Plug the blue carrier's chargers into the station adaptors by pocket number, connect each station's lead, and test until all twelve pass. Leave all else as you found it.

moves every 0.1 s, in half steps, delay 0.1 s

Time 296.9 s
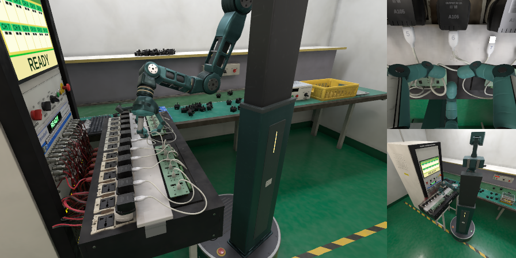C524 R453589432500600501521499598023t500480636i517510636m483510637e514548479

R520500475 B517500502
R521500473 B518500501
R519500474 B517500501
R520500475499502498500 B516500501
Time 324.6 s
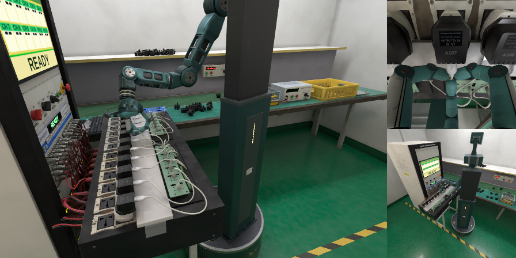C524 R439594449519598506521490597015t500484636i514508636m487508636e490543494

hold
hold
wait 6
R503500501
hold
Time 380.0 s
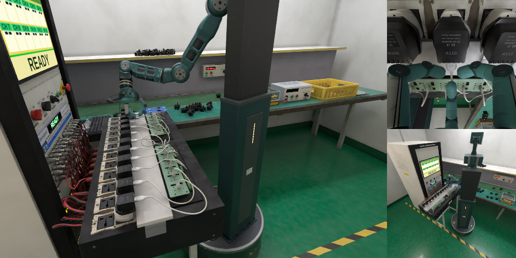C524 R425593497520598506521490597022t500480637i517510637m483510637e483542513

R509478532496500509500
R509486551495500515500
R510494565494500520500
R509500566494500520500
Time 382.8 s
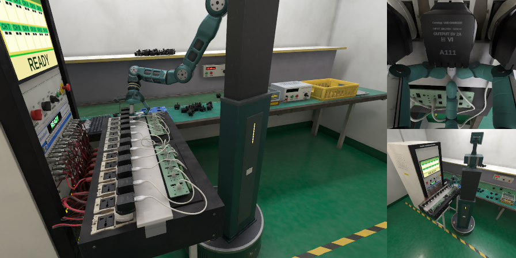C524 R422602513508600497521501598018t500482636i515509636m486508635e486544522

Rm502499499
Rt500502499
hold
Ri497498499
hold
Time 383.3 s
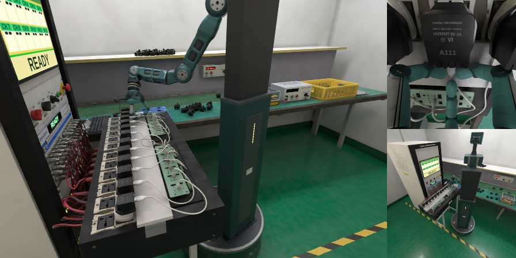C524 R422602513509600497521501598016t500482636i515509636m487507634e486544522

hold
R502498499t500504498i494497497m503498499
R502494499t500505498i493496496m504498498
R500490500499502503500t500506497i493496495m504498498
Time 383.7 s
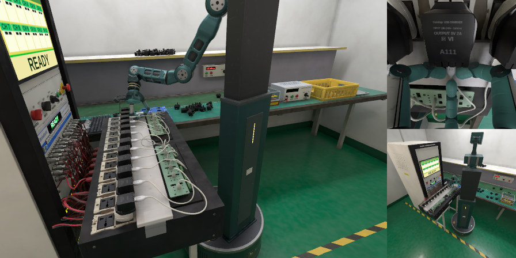C524 R423602513509600497521501598015t500482636i515508637m489506634e487544521

R500486500498504508500
R502486499497506514500t500505497i494497496m500500501
R504486500496508519500t500504498i495497497m498501502
R504486500497510521500t500503498i496498497
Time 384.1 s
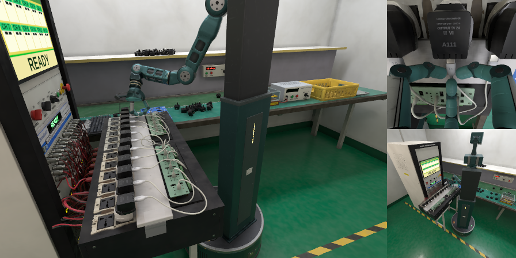C524 R423599513499600495525505597014t500482637i515508637m491505633e492547521

R504488500495512522500t500502499i497498498m497502502
R503490498497510521500i498499498
R501492497497508518500i498499499m497501501
R498494497498506511500
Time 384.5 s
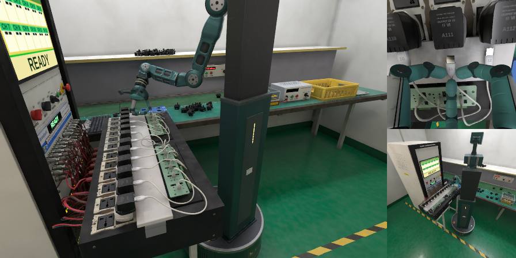C524 R423596512484598493531511594016t500482637i515508636m488507635e502551520

R497498499499502506500
hold
Ri497498498m501500500
hold
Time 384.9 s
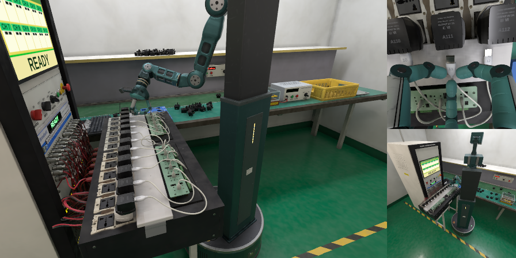C524 R422596512481598493531513594017t500482637i515509637m487508635e503551520

R500500500
hold
R497500499498502501500
R494498499497504502500
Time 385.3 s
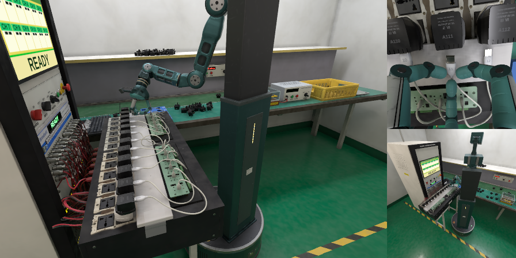C524 R422596512481598493532513594016t500482637i515508637m488507635e503551520

R493498500497504502500
R493500500
R494500499
R496500498
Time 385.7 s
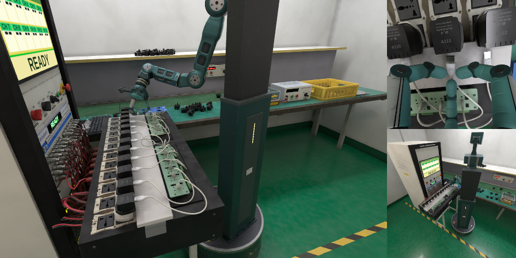C524 R421596512480598492533515593016t500482637i515508637m488507635e502551520

hold
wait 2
R497498499
R496498500501502502500
R496500498
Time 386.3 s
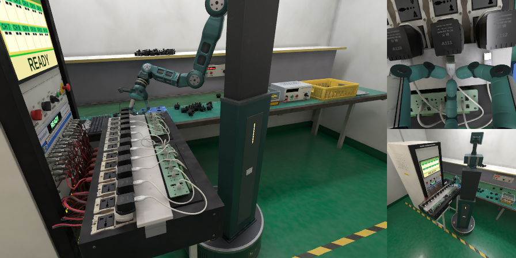C524 R420596512480598492533515593016t500482637i515508637m488507635e502551520

hold
R498502497
R498502497
R499500498500496496500
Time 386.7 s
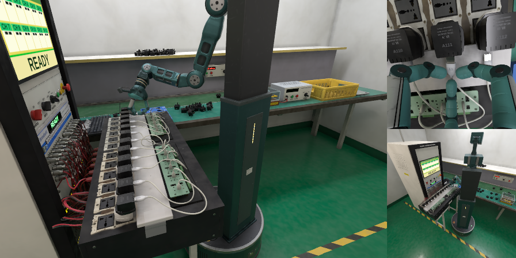C524 R420596511479597492534515593016t500482637i515508637m488507635e502551520

R497498499501494490500
R497498502503494486500
R497496502505494485500
R497494502505494485500
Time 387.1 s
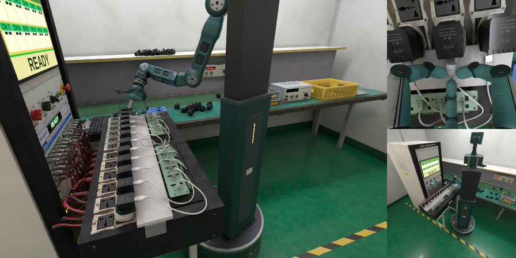C524 R420596511487599493531511594016t500482637i515508637m488507635e496549521

R496494500505494485500
R496494500504492483500
R497494502504492483500
R497494502503494486500
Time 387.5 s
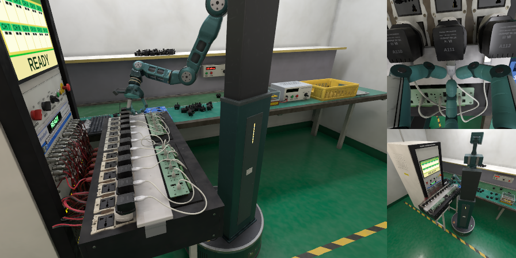C524 R419595512499600496527505596016t500482637i515508637m488507635e489545521

R498494501503494486500
R496494500502496489500
R496494500
R497496499501500497500
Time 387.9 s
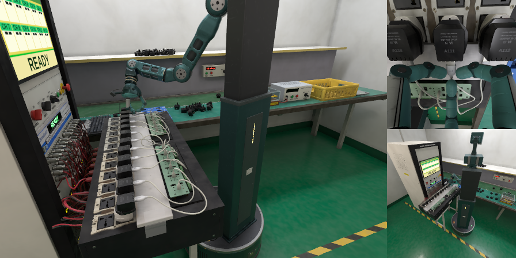C524 R419594512508600498524500597016t500482637i515508637m488507635e484543521

hold
hold
hold
R497500499t500504498i495497497m502499499
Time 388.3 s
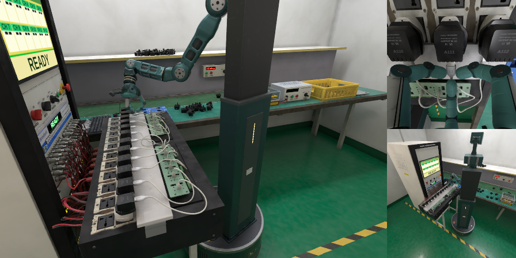C524 R419593512508600498524500597016t500482637i515508637m488507635e483542521

R494498499t500506497i493496495m504497497
R492496498t500506496
R492498498t500507496i491495494m504497497
Rt500507495
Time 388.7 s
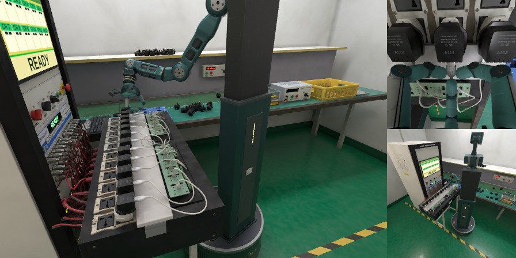C524 R418593512509600498524500597013t500482637i515508637m492505633e482542521

Ri490494493m503498498
Rt500508495
Rt500507495m501500499
R494498499i491495494m499501500
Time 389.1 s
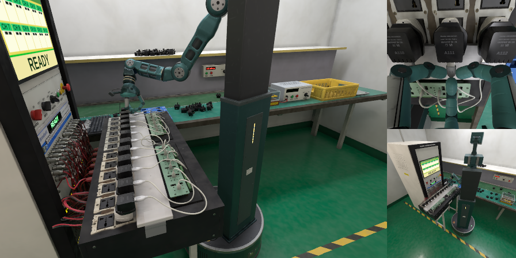C524 R418593512509600498524500597011t500482637i515508637m494503631e482542521

R498498501t500506496i492496495m498501502
R504500502m498501502
R512500504i493496495
R519502507t500505496
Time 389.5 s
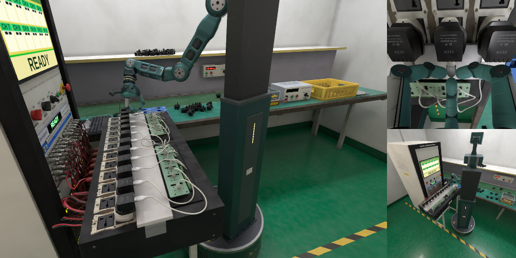C524 R419593512508600498524500597012t500483637i515508637m492504633e484543521

R521508508m499501500
R518518505500498500500
R512526504500496500500
R509530504497496499500
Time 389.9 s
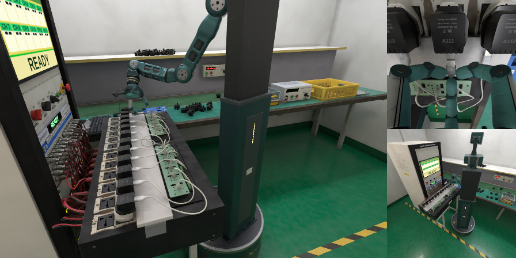C524 R423596514508600498523500597013t500482637i514508636m491505633e487544521

R506526501t500507495i492496494m501499499
R503522501i491495494m502499499
R501516502
R501510502
